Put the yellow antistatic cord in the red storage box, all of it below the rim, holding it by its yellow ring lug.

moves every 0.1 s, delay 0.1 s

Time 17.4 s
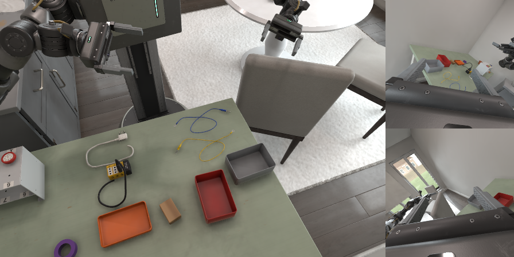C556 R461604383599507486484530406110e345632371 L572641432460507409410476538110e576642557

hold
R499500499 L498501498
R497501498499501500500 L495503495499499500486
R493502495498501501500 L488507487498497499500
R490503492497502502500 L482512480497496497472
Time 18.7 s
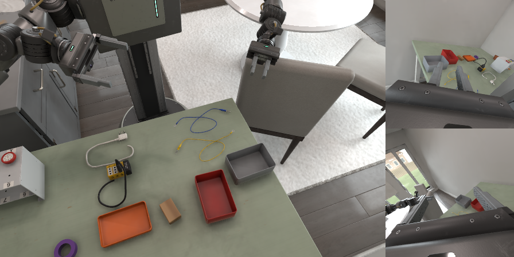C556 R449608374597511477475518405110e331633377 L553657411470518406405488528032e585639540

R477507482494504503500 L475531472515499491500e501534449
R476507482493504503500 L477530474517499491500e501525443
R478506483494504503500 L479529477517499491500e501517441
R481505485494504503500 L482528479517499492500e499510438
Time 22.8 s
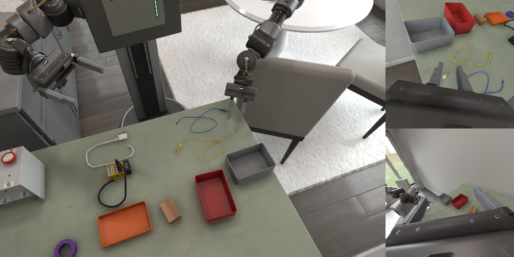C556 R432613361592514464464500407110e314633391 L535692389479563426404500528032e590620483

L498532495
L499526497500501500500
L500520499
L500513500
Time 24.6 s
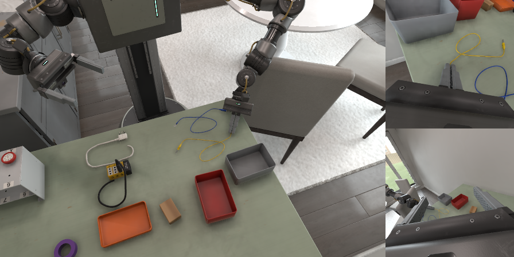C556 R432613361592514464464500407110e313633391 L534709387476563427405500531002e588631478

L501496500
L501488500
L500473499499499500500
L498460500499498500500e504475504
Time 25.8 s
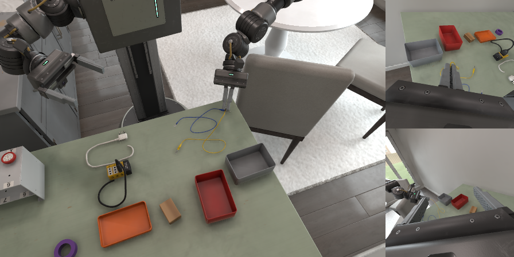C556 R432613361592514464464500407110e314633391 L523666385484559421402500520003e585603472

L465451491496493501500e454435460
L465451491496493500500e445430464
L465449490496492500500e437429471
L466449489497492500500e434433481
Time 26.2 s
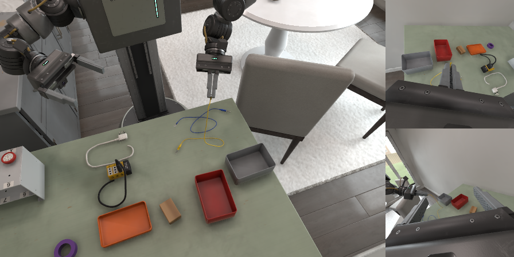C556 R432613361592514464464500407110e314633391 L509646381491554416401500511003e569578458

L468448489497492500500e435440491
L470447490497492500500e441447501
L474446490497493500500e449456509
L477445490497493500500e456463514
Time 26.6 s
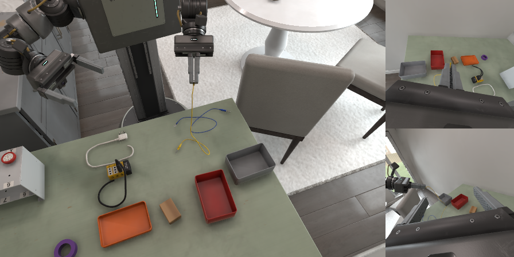C556 R432613361592514464464500407110e314633391 L496626377500550414400500500003e544554453

L480444490497493500500e464469517
L484443491498493500500e469474518
L487440492499493500500e474477520
L491439494499494500500e478480520
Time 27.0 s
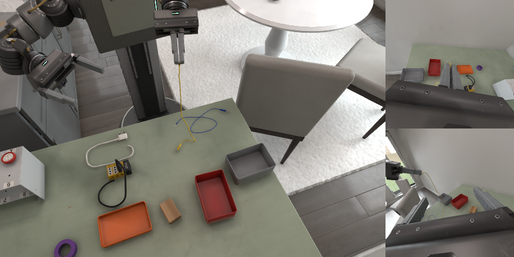C556 R432613361592514464464500407110e314633391 L488603373508547412400500491003e529541460

L494439496499494500500e480482521
L498441497500494500500e481485519
L502446495500494500500e483489514
L506454491500495500500e485493508
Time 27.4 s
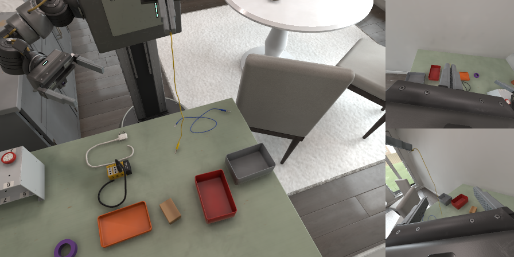C556 R432613361592514464464500407110e314633391 L485579371516547413402500482003e520534468

L512464482499495500500e488497499
L517471474499496500500e490501492
L520477469
L522479466499499500500
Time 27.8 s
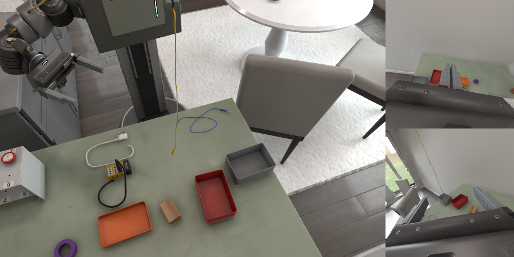C556 R432613361592514464464500407110e314633391 L489564365521547415403500476003e515532468

L522482466
L522485466
L522491466
L522497466
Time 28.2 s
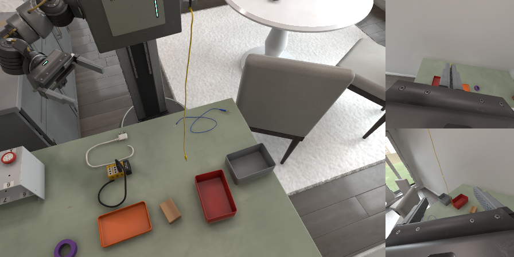C556 R432613361592514464464500407110e314633391 L497556351522547415403500475003e513535461

L522500465
L521500466
L521499468
L519499470
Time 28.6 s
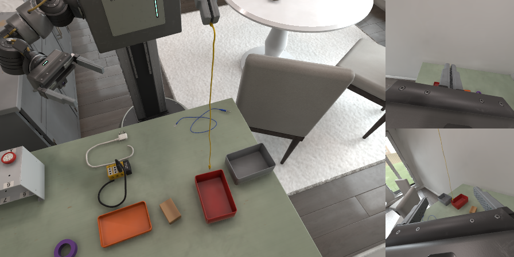C556 R432613361592514464464500407110e314633391 L506555337522547415403500475003e511542451

L517500473
L514500479
L508500488
L503499496
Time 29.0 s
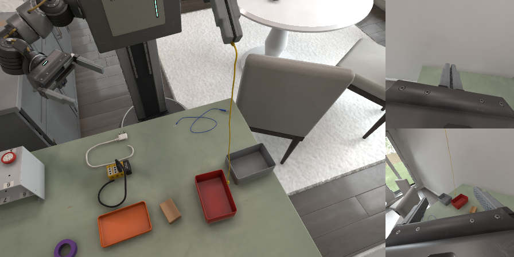C556 R432613361592514464464500407110e314633391 L512556326522547415403500475003e505549442

hold
hold
hold
hold
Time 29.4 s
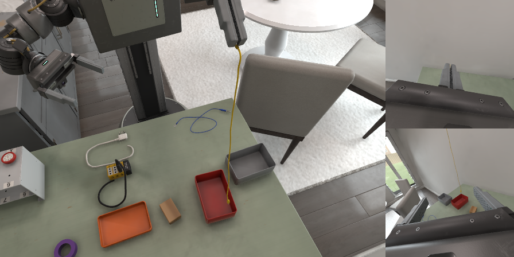C556 R432613361592514464464500407110e314633391 L513555325522547414403500475003e504550440

hold
hold
hold
hold
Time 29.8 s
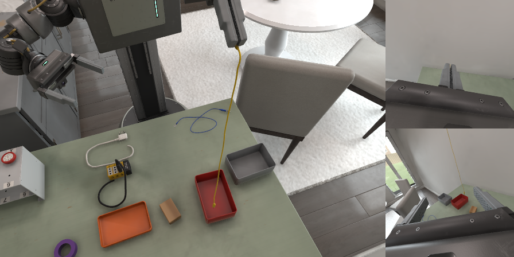C556 R432613361592514464464500407110e314633391 L513555325522547414403500475003e504550440

hold
hold
hold
hold
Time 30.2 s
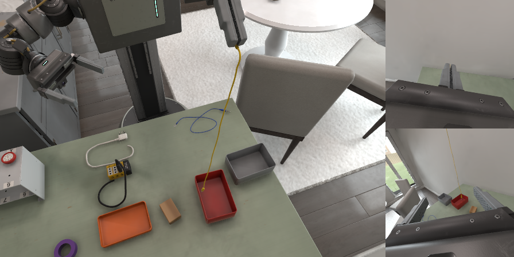C556 R432613361592514464464500407110e314633391 L513555325522547414403500475003e504550440

hold
hold
L501500501501500500500
hold
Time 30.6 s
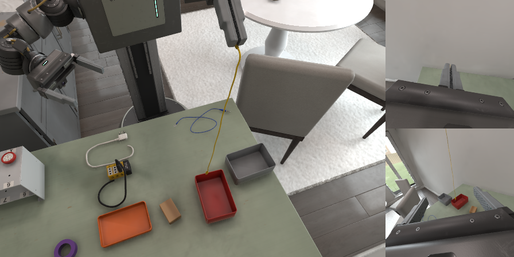C556 R432613361592514464464500407110e314633391 L513555325522547414403500475003e504550440

L500500500
hold
hold
hold
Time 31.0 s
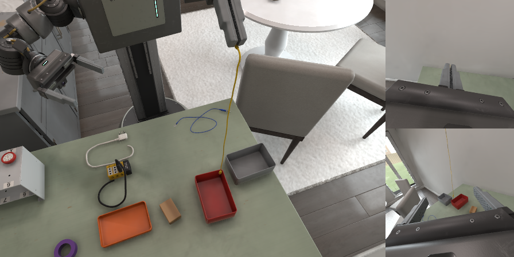C556 R432613361592514464464500407110e314633391 L513555325522547415403500475003e503551440

hold
hold
hold
hold
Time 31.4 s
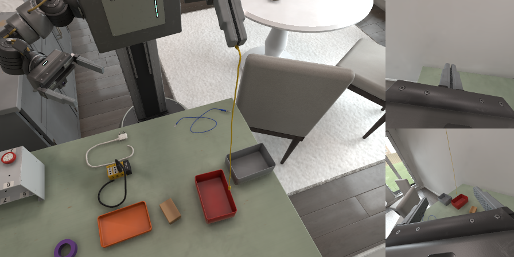C556 R432613361592514464464500407110e314633391 L513555325522547415403500475003e504551440

hold
hold
hold
hold
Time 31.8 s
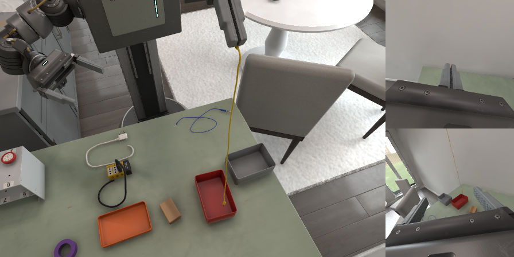C556 R432613361592514464464500407110e314633391 L513555325522547415403500475003e504551440

hold
hold
hold
hold
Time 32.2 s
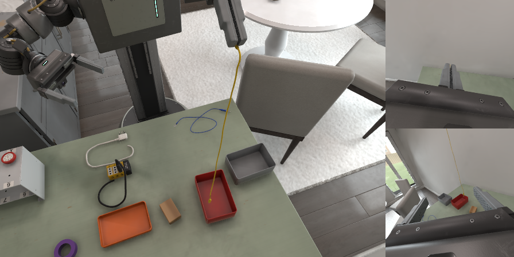C556 R432613361592514464464500407110e314633391 L513555325522547415403500475003e504551440

hold
hold
hold
hold
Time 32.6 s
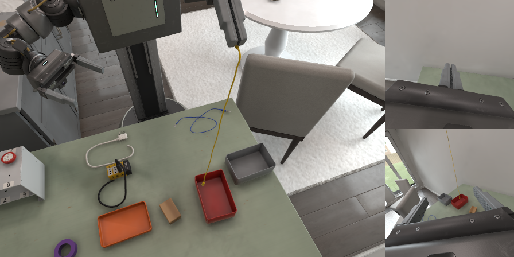C556 R432613361592514464464500407110e314633391 L513555325522547415403500475003e504551440

hold
hold
hold
hold
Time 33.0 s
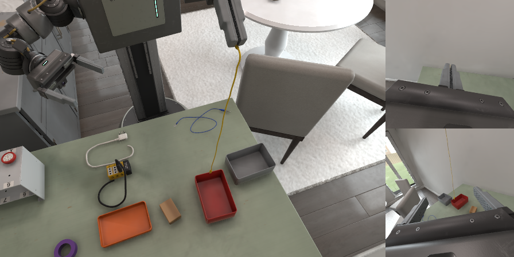C556 R432613361592514464464500407110e314633391 L513555325522547415403500475003e504551440

hold
hold
hold
hold
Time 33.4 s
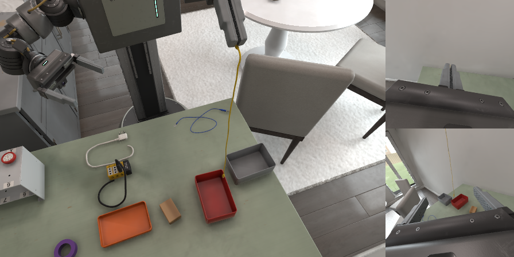C556 R432613361592514464464500407110e314633391 L513555325522547415403500475003e504551440

hold
hold
hold
hold
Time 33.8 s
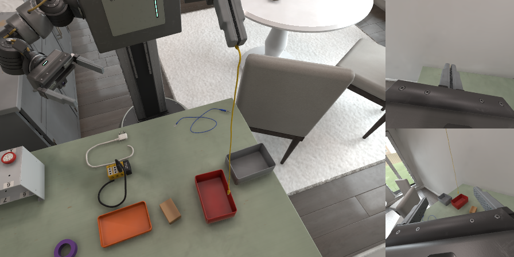C556 R432613361592514464464500407110e314633391 L513555325522547415403500475003e504551440

hold
hold
hold
hold
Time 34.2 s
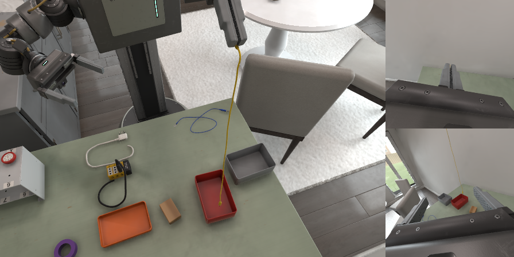C556 R432613361592514464464500407110e314633391 L513555325522547415403500475003e504551440

hold
hold
hold
hold
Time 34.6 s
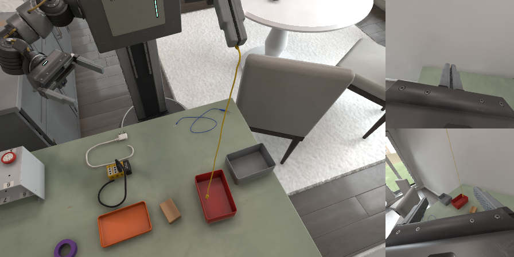C556 R432613361592514464464500407110e314633391 L513555325522547415403500475003e504551440

hold
hold
hold
hold
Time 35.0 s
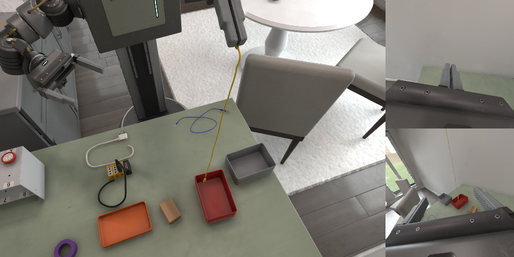C556 R432613361592514464464500407110e314633391 L513555325522547415403500475003e504551440

hold
hold
hold
hold
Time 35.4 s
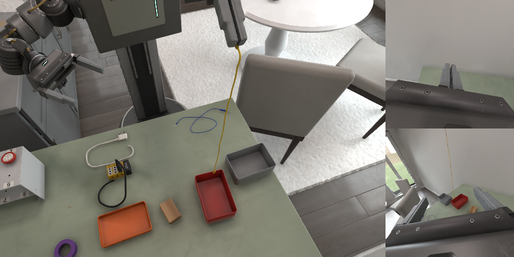C556 R432613361592514464464500407110e314633391 L513555325522547415403500475003e504551440

hold
hold
hold
hold
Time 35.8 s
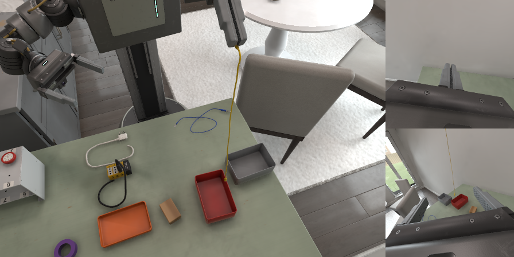C556 R432613361592514464464500407110e314633391 L513555325522547415403500475003e504551440

hold
hold
hold
hold
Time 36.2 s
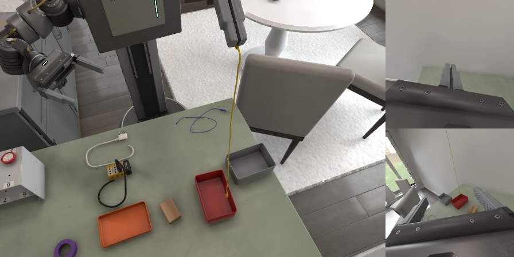C556 R432613361592514464464500407110e314633391 L513555325522547415403500475003e504551440

hold
hold
hold
hold
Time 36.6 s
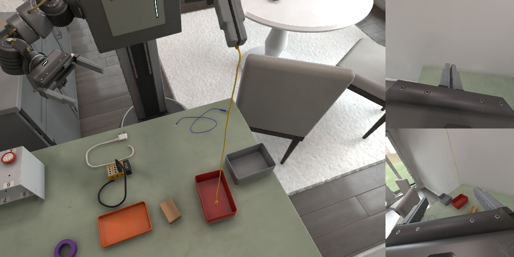C556 R432613361592514464464500407110e314633391 L513555325522547415403500475003e504551440

hold
hold
hold
hold
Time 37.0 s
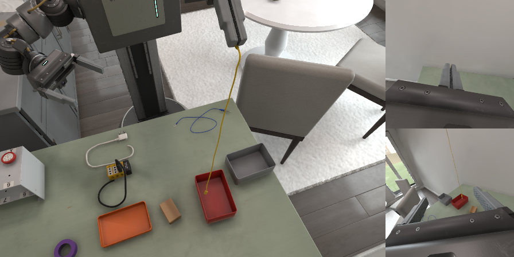C556 R432613361592514464464500407110e314633391 L513555325522547415403500475003e504551440

hold
hold
hold
hold
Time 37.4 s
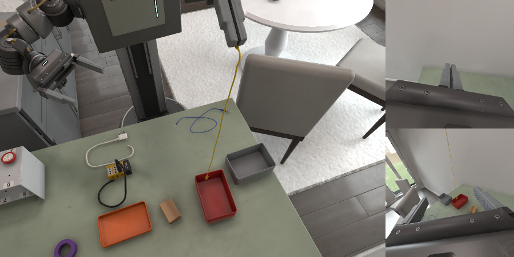C556 R432613361592514464464500407110e314633391 L513555325522547415403500475003e504551440

hold
hold
hold
hold
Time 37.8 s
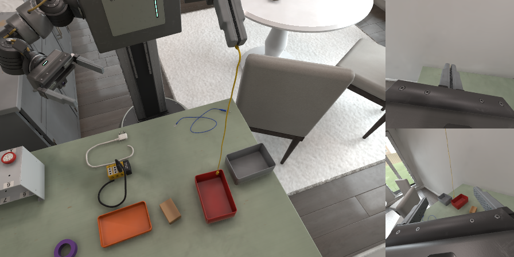C556 R432613361592514464464500407110e314633391 L513555325522547415403500475003e504551440

hold
hold
hold
hold
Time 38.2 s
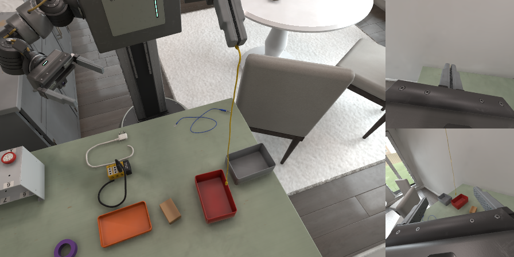C556 R432613361592514464464500407110e314633391 L513555325522547415403500475003e504551440

hold
hold
hold
hold
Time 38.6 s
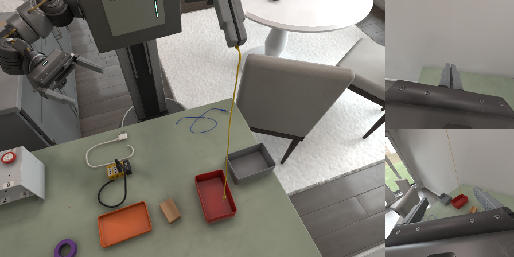C556 R432613361592514464464500407110e314633391 L513555325522547415403500475003e504551440

hold
hold
hold
hold
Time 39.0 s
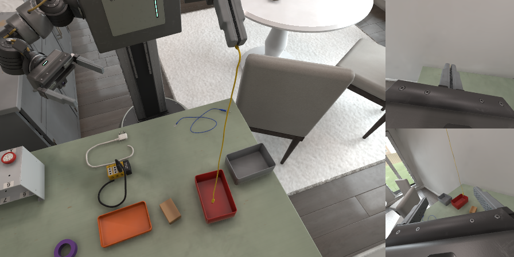C556 R432613361592514464464500407110e314633391 L513555325522547415403500475003e504551440

hold
hold
hold
hold
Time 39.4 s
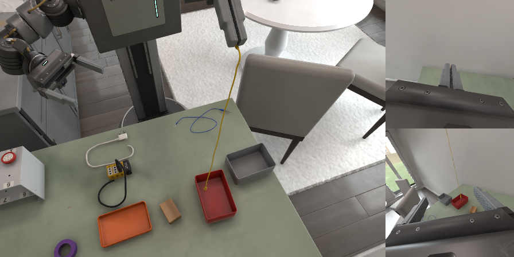C556 R432613361592514464464500407110e314633391 L513555325522547415403500475003e504551440

hold
hold
hold
hold
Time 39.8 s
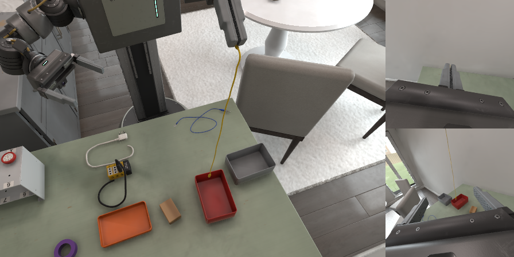C556 R432613361592514464464500407110e314633391 L513555325522547415403500475003e504551440

hold
hold
hold
hold
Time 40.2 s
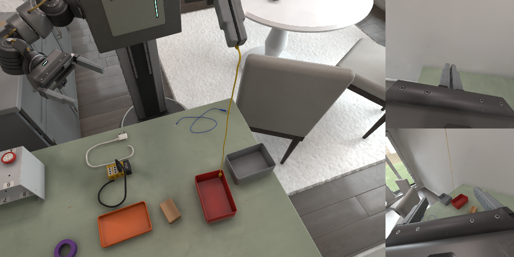C556 R432613361592514464464500407110e314633391 L513555325522547415403500475003e504551440

hold
hold
hold
hold
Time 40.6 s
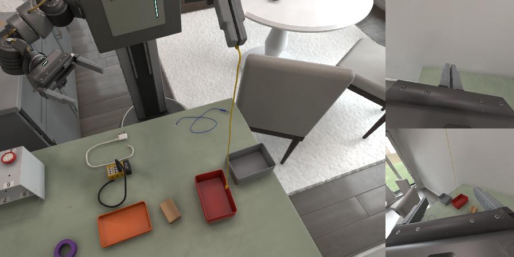C556 R432613361592514464464500407110e314633391 L513555325522547415403500475003e504551440

hold
hold
hold
hold
